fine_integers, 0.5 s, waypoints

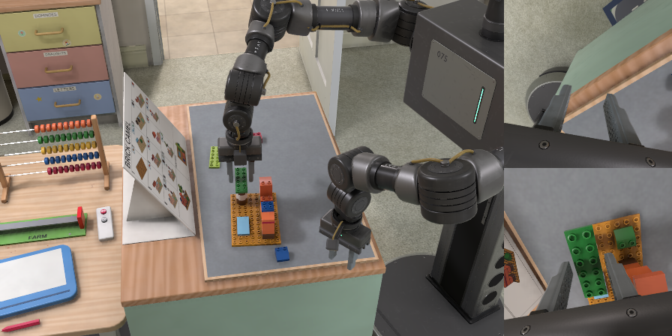R 593 -245 908, 0 0 -100, -90 43 0, 42. L 499 99 872, 0 0 -100, 37 -93 0, 42. Base. Camera 1137 901 2035, -34 -68 -65, -88 47 -2
59283,-24488,90777,-16744,26573,-28,4194,49862,9928,87227,30833,5967,-34,4240,0,0,0

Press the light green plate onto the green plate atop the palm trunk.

59116,-26442,93110,-18617,25317,-13,4194,49877,9933,87211,30831,5965,-53,4240,-1,0,-2
